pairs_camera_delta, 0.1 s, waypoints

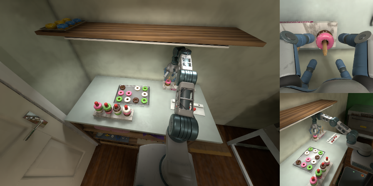R 286 -155 909, -3 60 80, -59 -66 47, 82, tips 0 -51 157, 51 0 157, 0 50 157, -51 0 157. Base. Camera 708, 0 -66 -75

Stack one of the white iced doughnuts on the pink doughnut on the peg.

position x=-24 y=-15 z=-24 rotation rx=-0.3 ry=+0.0 rz=-0.1 grip=+1 thumb thumb_x=+0 thumb_y=+0 thumb_z=+0 index index_x=+0 index_y=+0 index_z=+0 middle middle_x=+0 middle_y=+1 middle_z=+0 ring ring_x=+0 ring_y=+0 ring_z=+0 | base forward=+0 left=+0 turn_left=+0.0
